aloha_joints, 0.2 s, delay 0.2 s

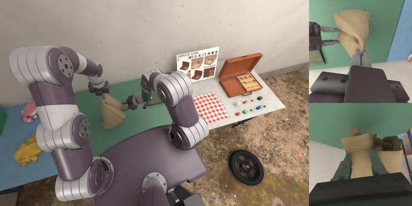R joints -8 48 67 54 110 48 -167, 456 27 208, 28 75 -60, -94 35 -1, 46. L joints -16 46 -11 110 -16 38 -168, 467 111 393, 2 18 -98, 30 94 17, 7. Torso joints 949. Base. Camera 3 -26 1025, 42 -18 -89, -40 -92 0
[-0.284, 0.797, -0.194, 1.921, -0.284, 0.669, -2.934, 0.07, -0.148, 0.831, 1.173, 0.935, 1.928, 0.841, -2.917, 0.49, 0.949, 0.000, 0.000, 0.000]

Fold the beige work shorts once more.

[-0.284, 0.796, -0.194, 1.921, -0.284, 0.672, -2.935, 0.06, -0.148, 0.831, 1.174, 0.935, 1.928, 0.841, -2.917, 0.49, 0.949, 0.000, 0.000, 0.000]
